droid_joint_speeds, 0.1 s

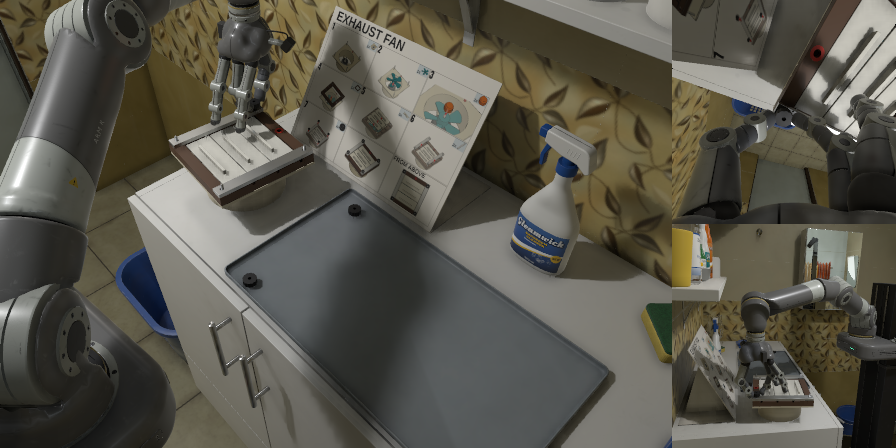R joints -40 64 -31 43 0 96 156, 706 360 129, -4 -1 -100, -97 -23 4, 21, tips 0 -23 176, 30 95 176, 0 21 178, -30 95 177. Torso joints 781. Camera 26 -464 809, 53 47 -71, 65 -76 -2

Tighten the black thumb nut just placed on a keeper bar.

[0.00, 0.00, -0.01, -0.01, -0.01, 0.03, 0.01, 0.96, 0.000, -0.023, 0.009, 0.000, 0.000, 0.000, 0.000, 0.040, 0.015, 0.000, 0.000, 0.000, 0.000]
